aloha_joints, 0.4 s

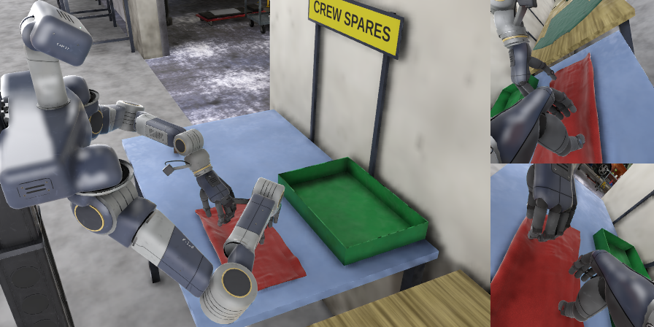R joints 44 62 -86 92 76 -60 -23, 486 -73 872, 0 -1 -100, 41 91 -1, 51, tips 15 14 124, 21 80 125, 4 80 125, -12 80 122, -27 83 109. L joints 50 66 -100 111 69 -52 -8, 392 47 872, 0 -1 -100, -36 93 -1, 42, tips 15 -18 124, 21 -75 125, 4 -75 125, -13 -76 122, -27 -78 109. Torso joints 569. Base. Camera 42 -1022 1724, 33 79 -51, 91 -40 -2
[0.876, 1.160, -1.747, 1.936, 1.204, -0.915, -0.135, 0.43, 0.015, -0.018, 0.124, 0.021, -0.075, 0.125, 0.004, -0.075, 0.125, -0.013, -0.076, 0.122, -0.027, -0.078, 0.109, 0.767, 1.082, -1.498, 1.603, 1.321, -1.052, -0.406, 0.54, 0.015, 0.014, 0.124, 0.021, 0.080, 0.125, 0.004, 0.080, 0.125, -0.012, 0.080, 0.122, -0.027, 0.083, 0.109, 0.569, 0.000, 0.000, 0.000]

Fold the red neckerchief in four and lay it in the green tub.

[0.701, 1.164, -1.723, 1.788, 1.390, -0.910, -0.426, 0.44, 0.015, -0.018, 0.124, 0.021, -0.075, 0.125, 0.004, -0.075, 0.125, -0.013, -0.076, 0.122, -0.027, -0.078, 0.109, 0.541, 1.106, -1.421, 1.322, 1.515, -1.097, -0.778, 0.53, 0.015, 0.013, 0.124, 0.021, 0.080, 0.125, 0.004, 0.080, 0.125, -0.012, 0.080, 0.122, -0.027, 0.083, 0.109, 0.570, 0.000, 0.000, 0.000]
